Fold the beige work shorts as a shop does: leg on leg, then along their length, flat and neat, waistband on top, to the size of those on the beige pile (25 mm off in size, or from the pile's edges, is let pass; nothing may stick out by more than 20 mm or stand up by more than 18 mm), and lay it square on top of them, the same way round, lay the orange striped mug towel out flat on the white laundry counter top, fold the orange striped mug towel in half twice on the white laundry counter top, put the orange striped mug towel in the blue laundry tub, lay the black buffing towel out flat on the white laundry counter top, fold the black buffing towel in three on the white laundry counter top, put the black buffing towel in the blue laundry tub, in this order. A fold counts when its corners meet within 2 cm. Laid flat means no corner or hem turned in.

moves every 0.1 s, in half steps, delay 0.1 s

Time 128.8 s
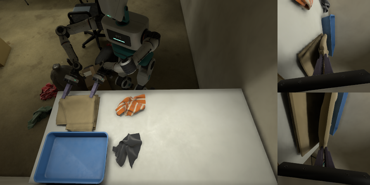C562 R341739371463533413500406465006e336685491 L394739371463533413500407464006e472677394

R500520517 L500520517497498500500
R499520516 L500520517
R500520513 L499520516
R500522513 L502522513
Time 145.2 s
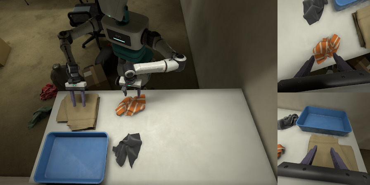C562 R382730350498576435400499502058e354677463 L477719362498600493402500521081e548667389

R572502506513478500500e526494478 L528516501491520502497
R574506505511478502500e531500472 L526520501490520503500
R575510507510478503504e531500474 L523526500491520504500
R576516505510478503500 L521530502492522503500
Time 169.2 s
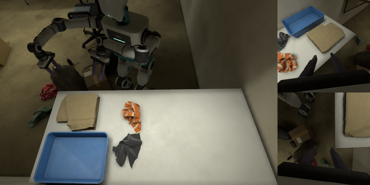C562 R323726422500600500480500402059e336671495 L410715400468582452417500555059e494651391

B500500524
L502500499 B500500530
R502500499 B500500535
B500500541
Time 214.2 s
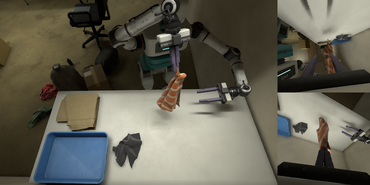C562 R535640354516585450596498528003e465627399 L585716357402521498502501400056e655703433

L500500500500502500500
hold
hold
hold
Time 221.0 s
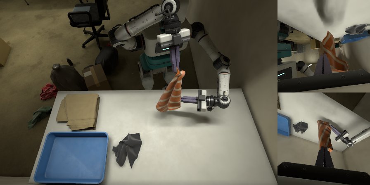C562 R535640354516585451596497526003e465626400 L549712352406526521478500402002e631698411

R506502511504526485500e502494509 L544474525494492485500
R504502509504528485500e502496506 L542478523495492484500
R504502509506528485500e504496505 L541478522495492484500
R506502511506528485500e504494505 L538480521495492484500
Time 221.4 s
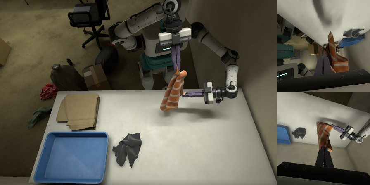C562 R537641356515585450599486507003e465624402 L558707357408537513485498401002e644692419

R506502511505528484500e502494506 L537482522496492485500
R506500511505526484500 L536482521496492488500
R504500509506526485500 L534482519496494488500
R504502509505528486500 L533482518495494486500
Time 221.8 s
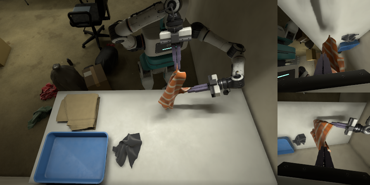C562 R538641358515586451595474485003e465623403 L567703362412548506491496400002e653686427

R504502509504528485500 L532484519496492485500
R503502510505526484500 L532486519498492487500
R503502510506526485500 L530484517496494488500
R503502510505528486500 L528484517495494486500
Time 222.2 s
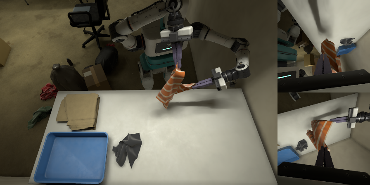C562 R539642361515586451586464464003e465622404 L574699366418557499496493400002e658681433

R504500509505528486500e500490513 L528484517496494485500
R503500510505528484500e500492513 L528484517498492487500
R503502510505528484500e499496508 L525484516496492488500
R503504508505526486500e499496506 L526484515496494488500
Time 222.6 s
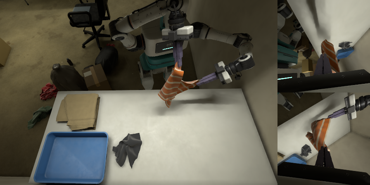C562 R540642363514586451572457446003e465621406 L580696370424565493501490401002e661677439

R503504508505526486500e500494507 L525484516496494488500
R504504509505528484500 L525484516496494488500
R504504509505528484500 L524482515496494488500
R503504508505526486500 L522482513497494490500
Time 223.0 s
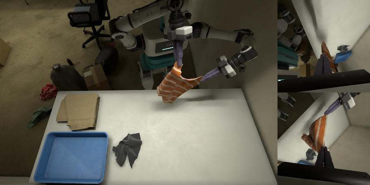C562 R541643365514586451553452430003e465620408 L586692373431571487505486401002e664673444

R502504509505526486500 L521484514497494490500
R502504509505528484500 L522484516496494488500
R503504508505528484500 L522484516496494488500
R503506508505528486500 L521484514496494488500
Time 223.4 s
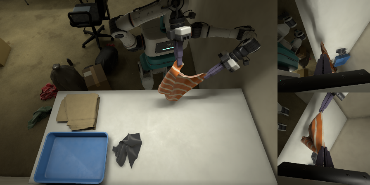C562 R541644367514586451531449420003e465619409 L591689377438577482508483402002e665670448

R504508509505528486500 L521486514496492488500
R504508509504526485500 L521488514496492488500
R503508510504526485500 L521486514496494488500
R503510510506528485500 L521486514498494487500e502480519
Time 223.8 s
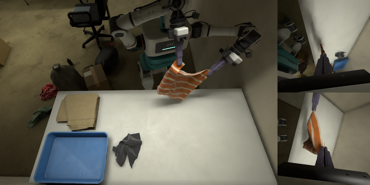C562 R542645368513586451508450414003e465618410 L596685380447581476512479403002e666668452

R504512509506528485500 L519488516498492487500e502482519
R504512509504528485500 L519488516496492488500
R504514509504526485500 L521486514495494486500
R503518510506526485500 L519486516495494486500
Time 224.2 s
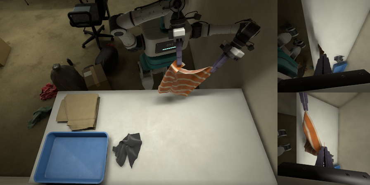C562 R543648370513586451483453413003e465618411 L600682383456585471515475404002e666664455

R502518509506528485500 L519490516496492488500
R503518508504528485500 L519490516496492488500
R504520509504528485500 L518490514498492487500
R503522510505528486500 L516492515498492487500
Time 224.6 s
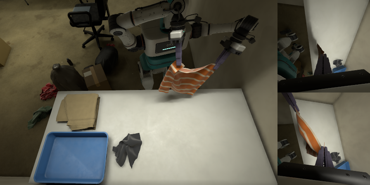C562 R544652372513587451460460418003e464618412 L605680387466588466517470406002e667662458

R503522510506526485500 L515494516495494486500
R504524512505526484500 L518494517495492486500
R504526512504528485500e497504492 L516496515496492485500
R504530512505528486500e501508482 L515496516496492485500
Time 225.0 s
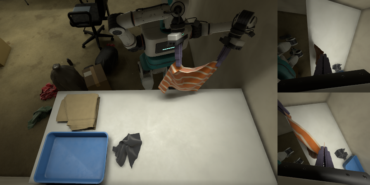C562 R545657375513587452439469427003e463617413 L608678390478589461519465408002e667661461

R504532509506528485500 L515496516495492486500
R504532509504528485500 L516496515495492486500
R504532512504528485500e500506493 L515496516496492485500
R504532512505526486500e502510483 L514496515496492485500
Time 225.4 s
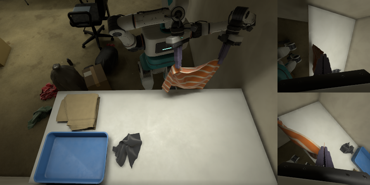C562 R546664377512587452421478442003e463618411 L612677394490590457521459411002e667659463

R503532510506526485500e502506489 L514498515496492485500
R503532510505528484500 L515496516495492486500
R504530512504528485500 L514496515495494486500
R504528509505526486500 L514496515496494488500
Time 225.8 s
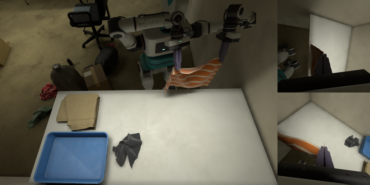C562 R546670379512587452410489457003e463619409 L615677397501589454521455413002e666657464

R503524508504522489500 L511498512497494490500
R502518506503516490500 L508498507498496491500
L502498503
R500502500
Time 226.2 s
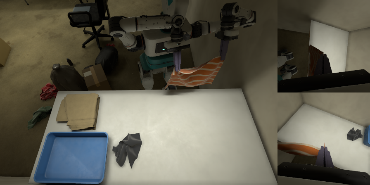C562 R547676381511587452403499475003e464619410 L618676400512587452521450416002e666656464

R500500500500500500500
hold
hold
hold
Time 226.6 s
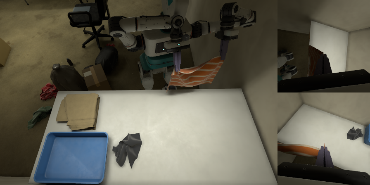C562 R547677381512587452403500476003e464619410 L617676400512587452521450416002e666655464

hold
hold
hold
hold
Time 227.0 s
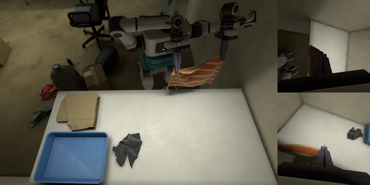C562 R547677381512587452403500476003e464619410 L617676400512587452520450416002e666655464

hold
hold
hold
hold
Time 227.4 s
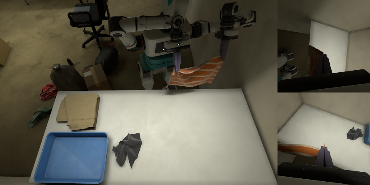C562 R547677381512587452403500476003e464619410 L617676400512587452521450416002e666655464

hold
hold
hold
hold
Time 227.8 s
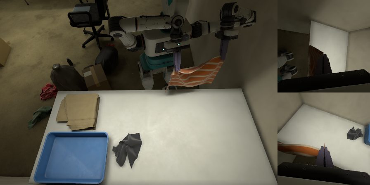C562 R547677381512587452403500476003e464619410 L617676400512587452521450416002e666655464

hold
hold
hold
hold
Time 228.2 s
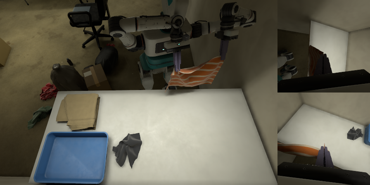C562 R547677381512587452403500476003e464619410 L617676400512587452521450416002e666655464

hold
B500500497
B500500486
L500500500 B500500468
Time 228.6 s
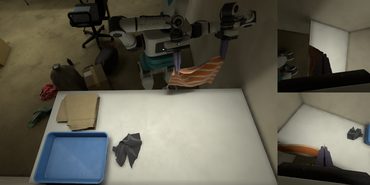C562 R547677381511587452403500476003e464619410 L617676400512587452520450416002e666655464

R497500500500502500500 B500500452
B500500443
L499500498 B500500441
L499500498 B500500445
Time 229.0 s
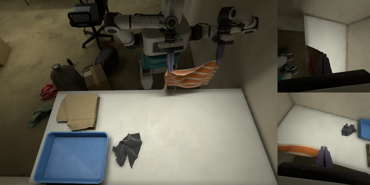C562 R534677381505587451400500490003e456619420 L606676389505587451509450414002e663655447

B500500457
B500500473
hold
R503500500 L504500502
